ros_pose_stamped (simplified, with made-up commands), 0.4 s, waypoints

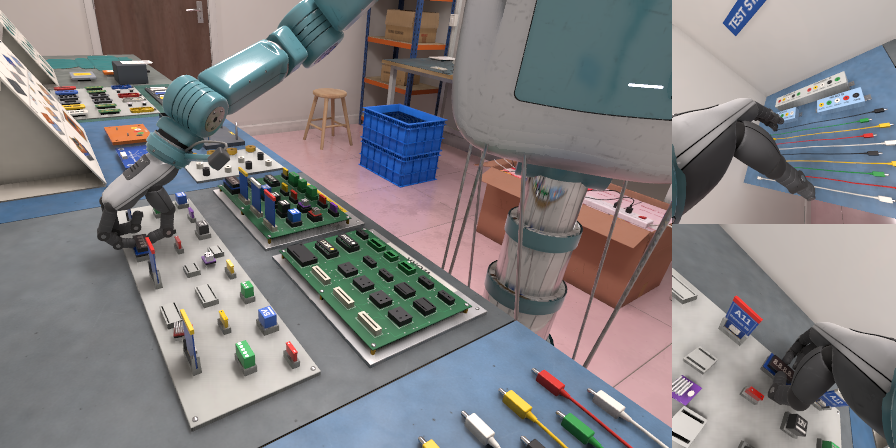R 402 -554 10, 0 0 -100, 83 -56 0, 7, tips 17 30 106, 18 61 107, 7 44 71. L 491 113 307, 0 0 -100, -100 0 0, 96, tips 15 12 123, 21 -106 124, 4 -106 125. Base. Camera 801 -83 356, -82 -33 -47, -40 91 5
right_pose: {position: {x: 0.4021, y: -0.5537, z: 0.0096}, orientation: {x: 0.882, y: 0.471, z: 0.001, w: 0.000}}
right_gripper: {position: 0.0070}
right_thumb: {thumb_x: 0.0175, thumb_y: 0.0301, thumb_z: 0.1059}
right_index: {index_x: 0.0181, index_y: 0.0605, index_z: 0.1073}
right_middle: {middle_x: 0.0065, middle_y: 0.0438, middle_z: 0.0713}
left_pose: {position: {x: 0.4913, y: 0.1131, z: 0.3071}, orientation: {x: 0.707, y: -0.707, z: 0.000, w: 0.000}}
left_gripper: {position: 0.0960}
left_thumb: {thumb_x: 0.0152, thumb_y: 0.0120, thumb_z: 0.1231}
left_index: {index_x: 0.0212, index_y: -0.1057, index_z: 0.1242}
left_middle: {middle_x: 0.0041, middle_y: -0.1062, middle_z: 0.1253}
base: {forward: 0.0000, left: 0.0000, turn_left: 0.000}

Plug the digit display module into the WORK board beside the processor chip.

right_pose: {position: {x: 0.4022, y: -0.5538, z: 0.0198}, orientation: {x: 0.883, y: 0.469, z: 0.003, w: -0.001}}
right_gripper: {position: 0.0000}
right_thumb: {thumb_x: 0.0182, thumb_y: 0.0329, thumb_z: 0.1050}
right_index: {index_x: 0.0191, index_y: 0.0554, index_z: 0.1061}
right_middle: {middle_x: 0.0066, middle_y: 0.0439, middle_z: 0.0663}
base: {forward: 0.0001, left: 0.0000, turn_left: 0.000}
